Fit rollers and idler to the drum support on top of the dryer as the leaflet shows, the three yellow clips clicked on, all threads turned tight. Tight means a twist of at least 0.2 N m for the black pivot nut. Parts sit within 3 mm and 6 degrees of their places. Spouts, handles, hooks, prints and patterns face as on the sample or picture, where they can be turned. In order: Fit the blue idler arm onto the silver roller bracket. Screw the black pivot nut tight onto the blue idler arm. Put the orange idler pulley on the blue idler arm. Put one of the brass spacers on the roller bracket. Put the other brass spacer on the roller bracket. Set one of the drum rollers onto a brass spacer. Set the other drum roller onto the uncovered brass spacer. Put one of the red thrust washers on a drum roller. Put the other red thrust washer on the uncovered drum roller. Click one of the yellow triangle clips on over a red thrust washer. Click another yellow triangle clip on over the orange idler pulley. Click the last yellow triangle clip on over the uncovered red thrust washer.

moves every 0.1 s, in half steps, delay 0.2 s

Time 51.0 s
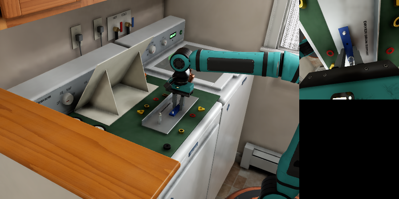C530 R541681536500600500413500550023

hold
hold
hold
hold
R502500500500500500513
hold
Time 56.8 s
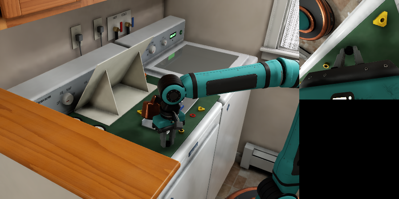C530 R525680473500600500414500449025

R520478605500450500500
R521484607502448500500
R521486609502448500500
R521486607502448500500
R521488607500448500500
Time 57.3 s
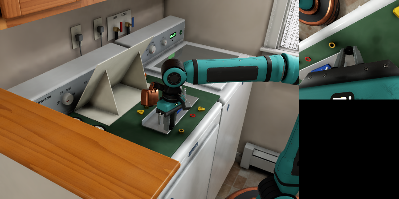C530 R528674491500600499433500426025

R521488607500448500500
R523490610500448500500
R522492605502450500500
R519506589502458500500
R515518566502468500500
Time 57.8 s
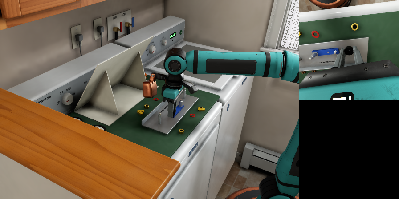C530 R532672512500600499463499407025

R509520538
R505512517500490500500
hold
hold
hold
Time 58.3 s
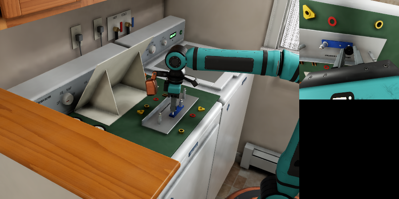C530 R534674525500600500483500401025

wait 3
R502500500
R502506500
R502510500
R502514498
R502514498
hold
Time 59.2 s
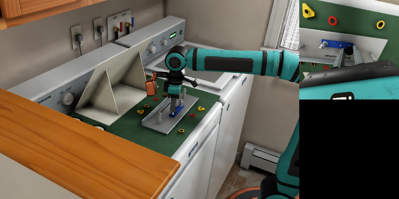C530 R534675525500600500484500401025

hold
hold
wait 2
R502504500
R502510500500504500500
R502510500500530500500
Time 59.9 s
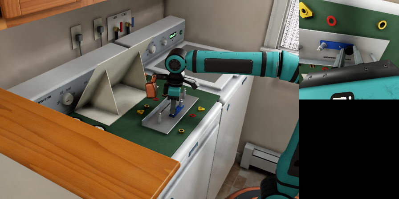C530 R534677525500600500484500401025

R502506500500562500500
R502500500502598500500
R502500500502626500500
R502500500502642500500
R502500500500650500500
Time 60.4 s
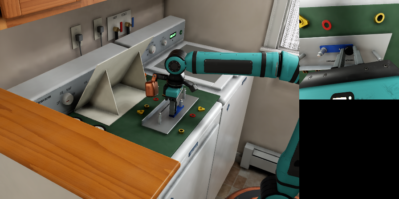C530 R534679525500600500459500409025

R502500500502652500500
R502500500502654500500
R502500500502654500500
R502500500500654500500
R502500500500654500500
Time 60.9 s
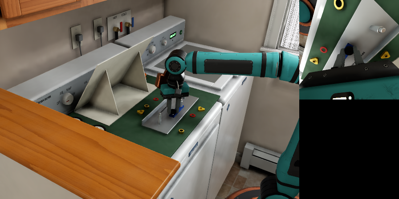C530 R534679525500600500401500484025

R502500500500654500500
R502500500500654500500
R504500501500652500500
R504500501500638500500
R504500501500618500500
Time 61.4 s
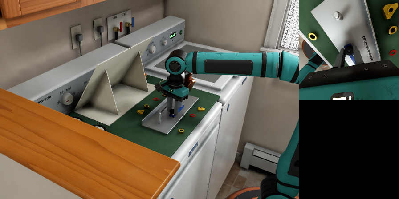C530 R534679525500600500436500576025

R504500501500580500500
R502500500500546500500
hold
hold
hold
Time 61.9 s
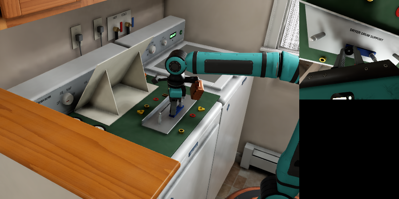C530 R534679525500600500502500600025

hold
hold
R504500501500500500510
hold
hold
R502496498
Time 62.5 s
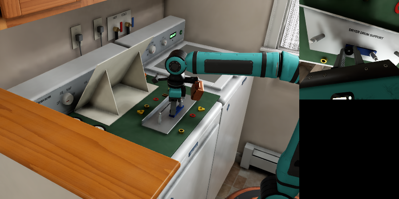C530 R534679525500600500505500600031

R502496498500484500500
R502496498500456500500
R502498500500420500500
R502498500500390500500
R502498500500368500500
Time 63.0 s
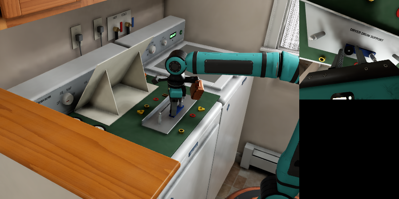C530 R534679525500600500493500600035

R502498498500358500500
R502498498500352500500
R500498498500352500500
R500498500500350500500
R502498500500350502500
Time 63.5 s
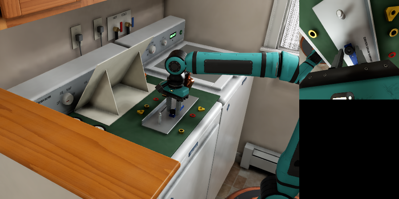C530 R534679525500600500418501557035

R502498500500350502500
R502498498500350502500
R502498498500350502500
R502498500500350500500
R502496500500352500500
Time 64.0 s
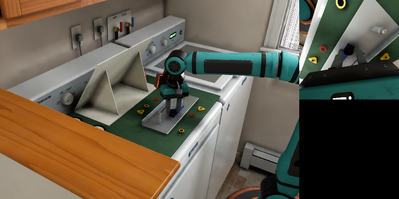C530 R534679525500600500408500460035

R502496500500352500500
R502498500500350502500
R502498500500350502500
R502498500500350500500
R502498498500350500500
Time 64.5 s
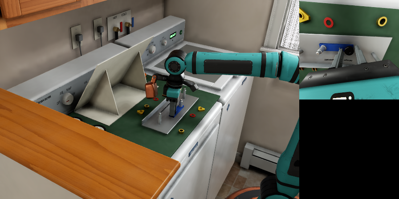C530 R534679525500600500485500401035

R502498498500350500500
R502498498498350500500
R502498500500352500500
R502498500500352500500
R502498500500350500500
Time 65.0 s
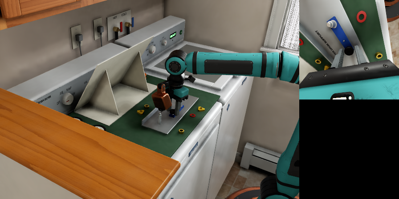C530 R534679525500600500576500435035

R502498500500350500500
R502498500500350498500
R502498498500350498500
R502498498500360500500
R502496498500374500500
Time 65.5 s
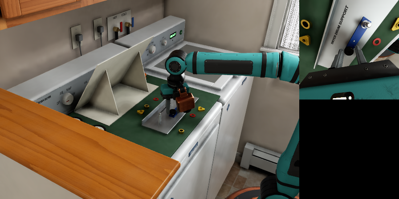C530 R534679525500600500595500530035

R502496500500404500500
R502498500500440500500
hold
hold
hold
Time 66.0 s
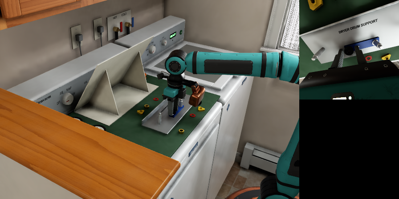C530 R534679525500600500553500585035

hold
R502496498500500500465
hold
hold
hold
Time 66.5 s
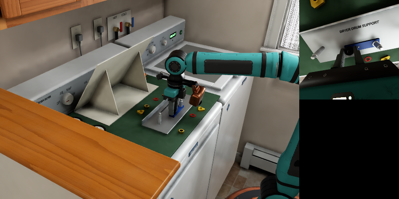C530 R534679525500600500551500586026

R502498500500516500500
R502498500500544500500
R502498500500580500500
R502496500500612500500
R502496500500632500500
R502496500500642500500
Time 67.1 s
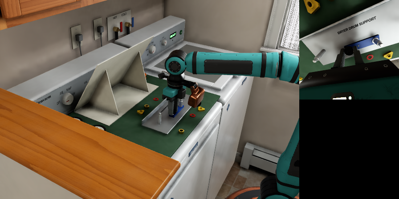C530 R534679525500600500566500575025

R502496500500646500500
R502496500500648500500
R502496500500650500500
R502496500500650500500
R502496500500650500500
